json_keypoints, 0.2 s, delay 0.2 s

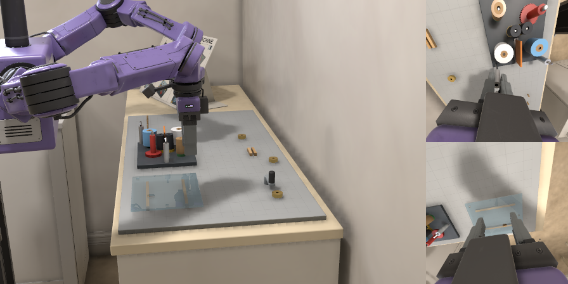R 443 -342 144, 0 0 -100, -10 -99 0, 58. L 504 38 131, -5 2 -100, -90 44 5, 15. Base. Camera 230 -1585 574, 20 93 -32, 98 -22 -2
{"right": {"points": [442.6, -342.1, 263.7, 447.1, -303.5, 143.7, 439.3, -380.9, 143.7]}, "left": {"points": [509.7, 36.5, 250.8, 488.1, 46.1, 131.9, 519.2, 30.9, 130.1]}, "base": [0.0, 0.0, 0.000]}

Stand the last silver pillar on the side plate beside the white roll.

{"right": {"points": [442.6, -342.1, 263.6, 447.1, -303.4, 143.6, 439.2, -380.8, 143.6]}, "left": {"points": [505.9, 37.6, 243.9, 490.1, 44.6, 124.3, 514.9, 32.5, 123.5]}}
